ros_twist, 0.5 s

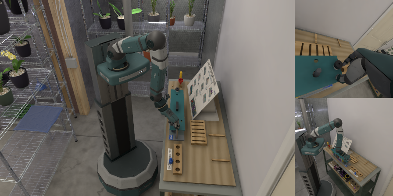R 466 120 140, 1 14 -99, 100 5 2, 21, tips 15 23 124, 15 74 125, 6 43 74. Base. Camera 1232 -623 1236, -63 45 -63, 60 80 -3

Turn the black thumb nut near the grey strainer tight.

twist: {linear: {x: 0.033, y: 0.064, z: -0.001}, angular: {x: 0.00, y: 0.00, z: 0.12}}
gripper: {position: 0.020}
thumb: {thumb_x: 0.000, thumb_y: 0.000, thumb_z: 0.000}
index: {index_x: -0.001, index_y: 0.000, index_z: 0.000}
middle: {middle_x: 0.000, middle_y: 0.000, middle_z: 0.000}
cmd_vel: {linear: {x: 0.000, y: 0.000}, angular: {z: 0.000}}
